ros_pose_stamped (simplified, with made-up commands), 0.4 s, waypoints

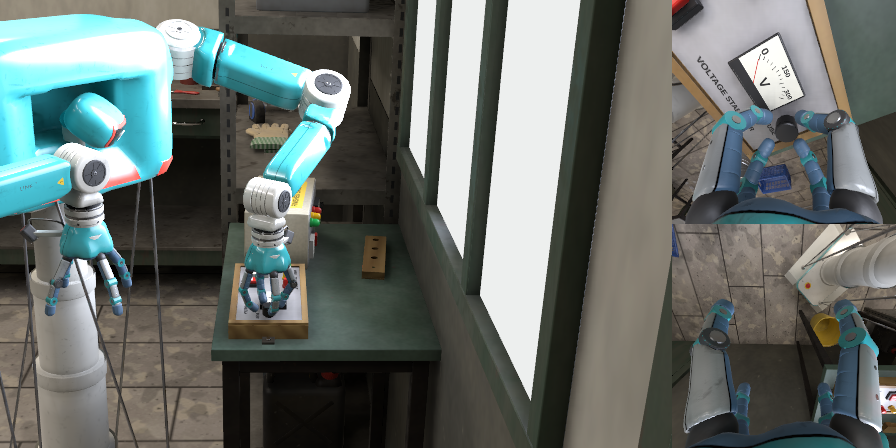R 321 -152 177, 0 0 -100, 0 100 0, 126, tips 0 -73 123, 72 0 123, 0 72 123, -72 0 123. L 375 201 57, 0 0 -100, 45 89 0, 36, tips 0 25 123, 25 0 123, 0 -25 123, -25 0 123. Base. Camera 1472 -914 815, -60 72 -35, 76 65 3
right_pose: {position: {x: 0.3205, y: -0.1521, z: 0.1773}, orientation: {x: 0.000, y: -1.000, z: 0.000, w: 0.001}}
right_gripper: {position: 0.1261}
right_thumb: {thumb_x: 0.0000, thumb_y: -0.0726, thumb_z: 0.1232}
right_index: {index_x: 0.0724, index_y: 0.0000, index_z: 0.1233}
right_middle: {middle_x: 0.0000, middle_y: 0.0724, middle_z: 0.1233}
right_ring: {ring_x: -0.0724, ring_y: 0.0000, ring_z: 0.1233}
left_pose: {position: {x: 0.3746, y: 0.2009, z: 0.0566}, orientation: {x: 0.232, y: 0.973, z: 0.002, w: 0.001}}
left_gripper: {position: 0.0364}
left_thumb: {thumb_x: 0.0000, thumb_y: 0.0250, thumb_z: 0.1225}
left_index: {index_x: 0.0254, index_y: 0.0000, index_z: 0.1228}
left_middle: {middle_x: 0.0000, middle_y: -0.0247, middle_z: 0.1230}
left_ring: {ring_x: -0.0247, ring_y: 0.0000, ring_z: 0.1229}
base: {forward: 0.0000, left: 0.0000, turn_left: 0.000}

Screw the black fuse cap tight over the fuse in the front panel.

right_pose: {position: {x: 0.3203, y: -0.1523, z: 0.1771}, orientation: {x: 0.000, y: -1.000, z: 0.000, w: 0.001}}
left_pose: {position: {x: 0.3746, y: 0.2009, z: 0.0546}, orientation: {x: -0.031, y: 1.000, z: 0.002, w: -0.001}}
left_gripper: {position: 0.0274}
left_thumb: {thumb_x: 0.0000, thumb_y: 0.0210, thumb_z: 0.1225}
left_index: {index_x: 0.0214, index_y: 0.0000, index_z: 0.1228}
left_middle: {middle_x: 0.0000, middle_y: -0.0197, middle_z: 0.1230}
left_ring: {ring_x: -0.0207, ring_y: 0.0000, ring_z: 0.1229}
base: {forward: 0.0001, left: 0.0000, turn_left: 0.000}
